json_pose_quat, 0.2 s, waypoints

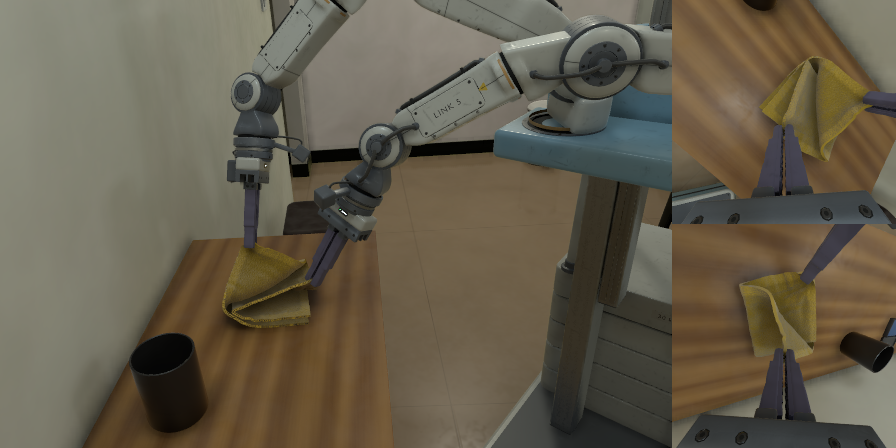R 712 -524 931, 38 19 -91, 71 57 41, 3. L 682 -406 888, 39 -32 -86, 0 -94 35, 3. Camera 1176 138 1363, -63 -62 -46, -67 74 -7
{"right": {"position": [0.712, -0.524, 0.931], "rotation": [0.131, 0.431, 0.876, 0.170], "gripper": 0.003}, "left": {"position": [0.682, -0.406, 0.888], "rotation": [0.175, 0.964, 0.034, 0.198], "gripper": 0.003}}

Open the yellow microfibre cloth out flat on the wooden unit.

{"right": {"position": [0.700, -0.546, 0.974], "rotation": [0.115, 0.450, 0.871, 0.160]}, "left": {"position": [0.654, -0.407, 0.940], "rotation": [0.211, 0.945, 0.227, 0.109]}}
